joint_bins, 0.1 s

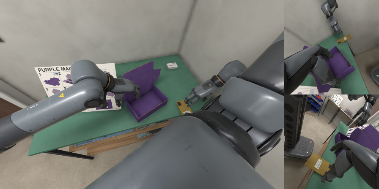R joints -12 141 -76 124 24 52 8, 183 -468 128, -1 -1 -100, 37 93 -2, 87, tips 17 -5 124, 28 98 125, 6 99 124, -13 40 66. L joints 64 35 -64 128 71 -65 9, 357 -135 226, 1 1 -100, 5 100 1, 74, tips 17 -1 124, 28 -92 125, 6 -92 125, -17 -92 121. Torso joints 741. Base. Head -35 55. Camera 109 -42 635, 47 -33 -82, -57 -82 0

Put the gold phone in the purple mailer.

127 127 135 127 125 127 133 231 128 128 128 128 128 128 128 128 128 128 128 128 128 128 128 128 128 128 128 198 128 128 128 128 128 128 128 128 128 128 128 128 128 128 128 124 128 128
